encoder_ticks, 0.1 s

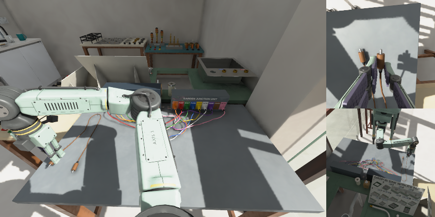R joints -6 98 -78 101 102 -99 -65, 485 417 78, -3 1 -100, 10 100 0, 13. Torso joints 595. Base. Camera 242 2 516, 77 2 -63, 2 -100 0
1980,3167,1165,3202,3212,916,1309,13,595,0,0,2048

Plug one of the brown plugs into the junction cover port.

2068,3227,1186,3243,3286,930,1488,0,596,0,0,2048
